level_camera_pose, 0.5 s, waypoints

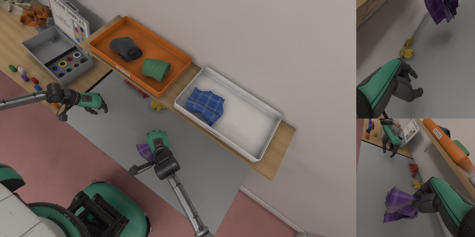R -16 768 213, -3 99 13, -28 -14 95, 0, tips 10 42 124, 16 56 126, 7 45 63, -10 43 56, -22 42 51. L -279 872 396, 10 99 2, -97 10 -20, 17, tips 15 -24 125, 15 -69 126, 6 -44 74, -10 -40 67, -21 -39 60. Base. Camera 978, 10 91 40, 99 -11 0
R496692303497599513472486595000t500500500i500500500m500500500r500500500l500500500 L430718349510599502403510480017t500500500i500500500m500500500r500500500l500500500 B500500500

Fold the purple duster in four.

R505695305500598519492481598000t507514495i503486494l501499500 Lt500499499m500500499r499500499
